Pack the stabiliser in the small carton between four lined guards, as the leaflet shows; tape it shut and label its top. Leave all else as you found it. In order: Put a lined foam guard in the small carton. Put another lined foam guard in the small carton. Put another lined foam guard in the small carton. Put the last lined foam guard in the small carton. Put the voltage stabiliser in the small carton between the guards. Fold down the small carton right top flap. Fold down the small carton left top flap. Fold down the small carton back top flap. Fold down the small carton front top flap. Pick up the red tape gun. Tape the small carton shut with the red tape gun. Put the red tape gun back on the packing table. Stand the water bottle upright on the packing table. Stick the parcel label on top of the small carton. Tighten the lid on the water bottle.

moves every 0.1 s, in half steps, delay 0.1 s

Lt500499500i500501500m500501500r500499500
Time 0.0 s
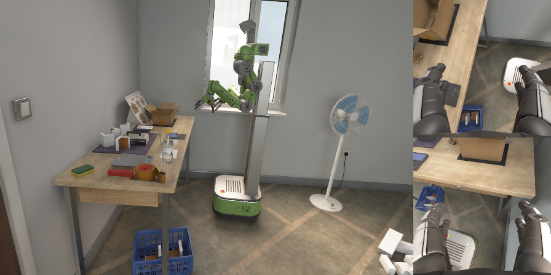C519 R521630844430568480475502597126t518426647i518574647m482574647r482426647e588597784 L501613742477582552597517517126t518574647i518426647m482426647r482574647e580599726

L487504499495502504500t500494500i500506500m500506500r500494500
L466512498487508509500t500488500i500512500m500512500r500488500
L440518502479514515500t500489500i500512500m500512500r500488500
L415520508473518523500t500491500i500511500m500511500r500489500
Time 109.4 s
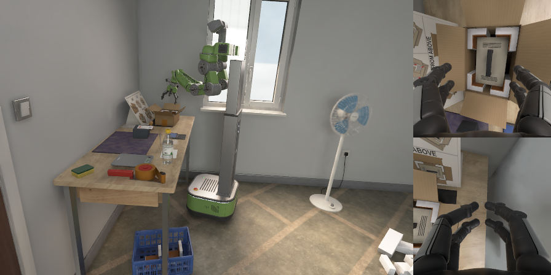C519 R405609872451585521495474596009t518487647i518512647m482513647r482487647e503580830 L418611809473593523596529495124t518571646i518431647m482431647r482569647e486575742

Lt501502500i500497500m500497500
Lt500501500
hold
hold
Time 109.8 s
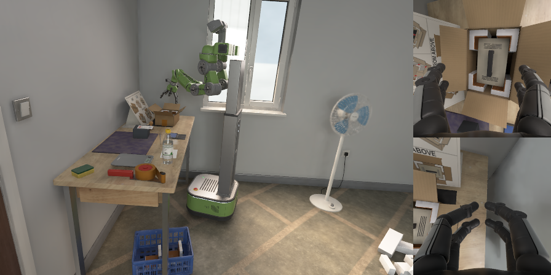C519 R405609872451585521495474596009t518487647i518512647m482513647r482487647e503580830 L418611810473593523596529495126t518575646i518426647m482426646r482574646e486575741

L501500498
L501502498
hold
hold
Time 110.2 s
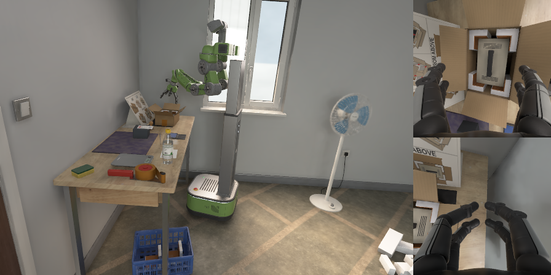C519 R405609872451585521495474596009t518487647i518512647m482513647r482487647e503580830 L418611810473594523596529495126t518574647i518426647m482426646r482574646e486575741

hold
R498498477502490497500e499498502 L495498473501490498500e500510493
R489498453504478493500 L488500448503476495500
R481500424505464489500 L480502416505464489500
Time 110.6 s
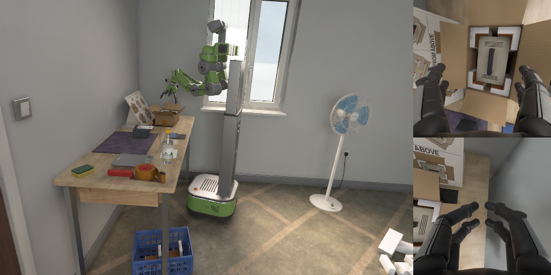C519 R404609870452585519490473596009t518487647i518512647m482513647r482487647e503580830 L417611806473594522596528500126t518574647i518426647m482426646r482574646e486576741

R477500405507456485500 L471502392506456487500
R475502394507452485500 L465502379507450485500
R475502394506450487500 L462502377504448486500
R474502396505446489500 L459504375504444486500
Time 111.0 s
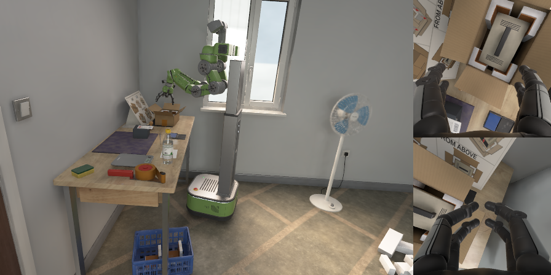C519 R398610847457590508454471584009t518487647i518512647m482513647r482487647e497578826 L410612781476595518591516537126t518574647i518426647m482426646r482574646e488577733

R474502396504444490500 L458504372503442488500
R473502393504444490500 L463502368503442488500
R474502391504444493500 L469502365502444489500
R475502390502444497500 L480502362502444489500
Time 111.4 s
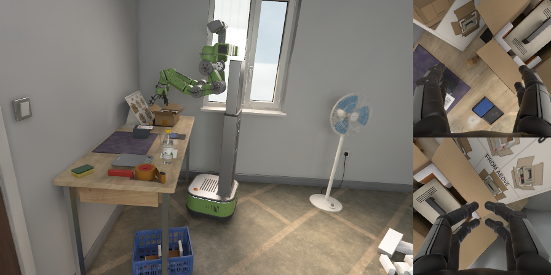C519 R392611824463593495423472557009t518487647i518512647m482513647r482487647e490575822 L401613753479597512570507571126t518574647i518426647m482426646r482574646e486577728

R475502390500444500500 L489502360503442492500
R473502393500444500500 L498502361502442494500
R475502394499444502500 L504502363500442493500
R475502397498444503500 L503502365500440493500
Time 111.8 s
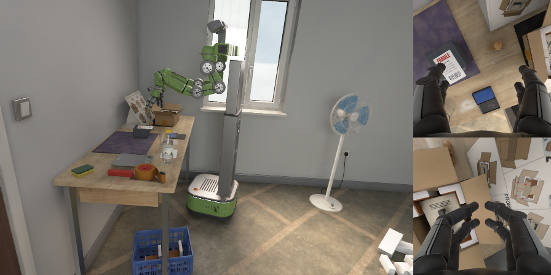C519 R387612801468593481406472521009t518487647i518512647m482513647r482487647e481572817 L400614724481598506535501594126t518574647i518426647m482426646r482574646e485577723

R474502399498446503500 L499502367500440493500
R475502401497450505500 L496502367500444493500
R478502408496454507500 L492502370499446494500
R484502428496464507500 L490502378497448498500
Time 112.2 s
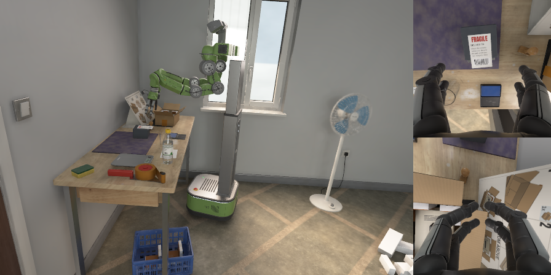C519 R382612782475592471405471490009t518487647i518512647m482513647r482487647e474569812 L399615699485599501499499600126t518574647i518426647m482426646r482574646e482575719

R489498450496474507500 L487500390497452498500
R496498476 L490498415498462499500
R500498496499496502500 L492496441497474501500
L497498472497486501500
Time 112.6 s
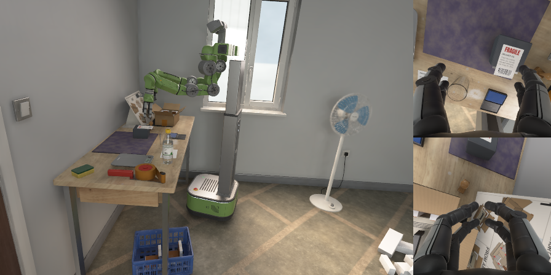C519 R379613772477591465409467475009t518487647i518512647m482513647r482487647e469567808 L397616677487599496466499594126t518574647i518426647m482426646r482574646e473572711

L500498493
hold
Re496508500 Le492538497
hold
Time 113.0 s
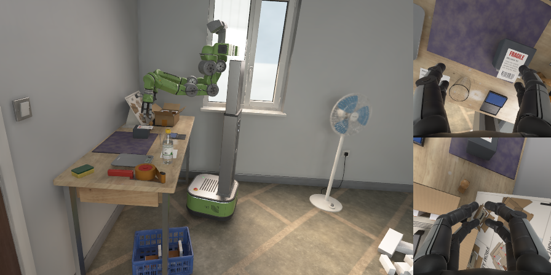C519 R380613772477591465409467475009t518487647i518512647m482513647r482487647e469567808 L396616676488599495464500593126t518574647i518426647m482426646r482574646e473572710

Le493532496
hold
hold
B500499499
B498494492
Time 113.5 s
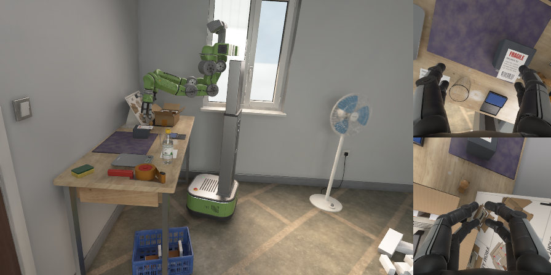C519 R379613772477591465409467475009t518487647i518512647m482513647r482487647e469568808 L396616676487599495464500593126t518574647i518426647m482426646r482574646e472573710

B494484478
B489473461
B485463447
B482456437
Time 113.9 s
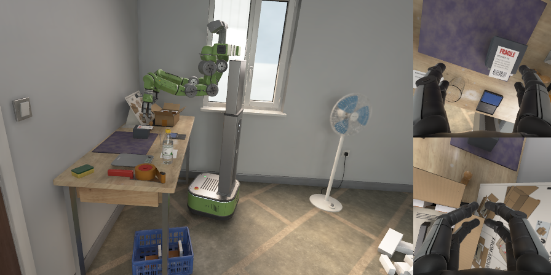C519 R383613785475591467407468480009t518487647i518512647m482513647r482487647e476568817 L394617688488599497470499595126t518574647i518426647m482426646r482574646e473573719

B480451430
B479450427
B479451429
B481455435
